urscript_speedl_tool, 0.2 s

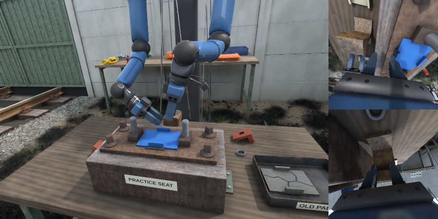R -50 373 737, 76 61 -20, 25 0 97, 37. L 3 288 613, -27 96 7, -25 0 -97, 36. Base. Camera 486, -3 40 92, 100 7 0

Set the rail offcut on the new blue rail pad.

speedl(in_tool([0.000, 0.000, 0.000, 0.00, 0.00, 0.00]), a=5) # right
rq_move(155) # right
speedl(in_tool([0.104, -0.226, 0.026, 0.02, -1.33, 0.00]), a=5) # left
rq_move(157) # left
set_base([0.000, 0.000, 0.00])
